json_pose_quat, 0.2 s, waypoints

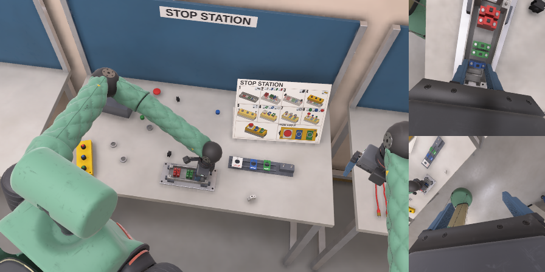R 604 -533 650, 0 0 -100, 0 -100 0, 110. L 611 26 43, -12 23 -97, 88 47 0, 39. Base. Camera 1 -429 1525, 45 31 -84, 59 -80 2
{"right": {"position": [0.604, -0.533, 0.650], "rotation": [0.000, -1.000, 0.000, 0.001], "gripper": 0.110}, "left": {"position": [0.611, 0.026, 0.043], "rotation": [0.110, -0.509, -0.851, -0.066], "gripper": 0.039}, "base": [0.000, 0.000, 0.000]}

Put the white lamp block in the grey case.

{"left": {"position": [0.611, 0.025, 0.061], "rotation": [0.110, -0.513, -0.849, -0.067]}}
